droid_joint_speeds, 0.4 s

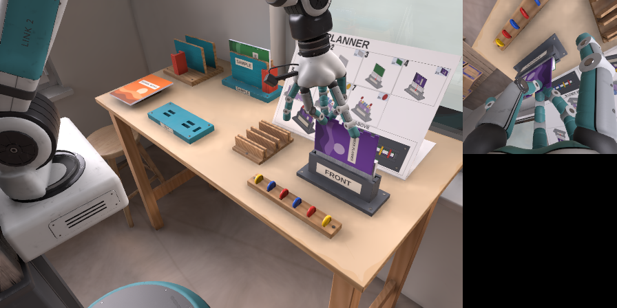R joints 20 25 97 -12 51 -14, 594 -238 985, 7 -20 -98, 100 2 7, 0, tips 0 -7 146, 90 -29 145, 6 6 146, -5 7 146, -95 -31 143. Torso joints 642. Camera 70 -624 1395, 44 65 -61, 78 -62 -10

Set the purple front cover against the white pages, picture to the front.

[0.00, 0.00, 0.01, -0.01, -0.02, 0.01, 1.00, 0.000, -0.001, 0.002, 0.000, 0.000, 0.000, 0.000, 0.000, 0.000, -0.004, 0.002, 0.005, 0.000, 0.000, 0.000, 0.000]
